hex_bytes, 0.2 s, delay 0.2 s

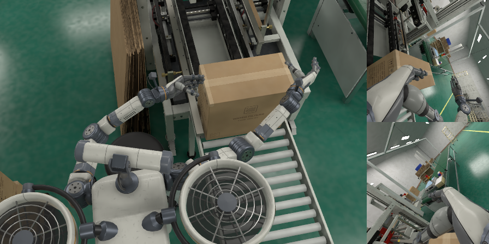R 481 1172 958, -13 6 99, 99 1 13, 96, tips 15 -12 123, 21 106 124, 4 106 125, -13 107 122, -28 104 102. L 52 1194 855, 98 -5 -20, -21 -29 -94, 96, tips 15 12 123, 21 -106 124, 4 -106 125, -13 -107 122, -28 -104 102. Camera 2335, -1 87 50, 100 1 0

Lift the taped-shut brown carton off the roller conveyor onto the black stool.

7008048108008008000008008008008008008008008008008008008008008008007087B57F2800800800000800800800800800800800800800800800800800800800
